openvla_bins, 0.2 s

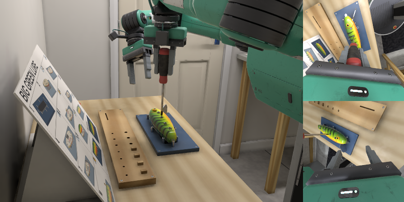R -40 -80 1026, 11 98 -16, -69 19 69, 70. L 35 -88 845, -3 94 34, 96 12 -25, 29. Base. Camera 387, 3 -94 -34

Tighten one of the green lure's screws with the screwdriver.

128 128 128 128 128 128 163 129 128 128 131 43 97 43 128 128 128
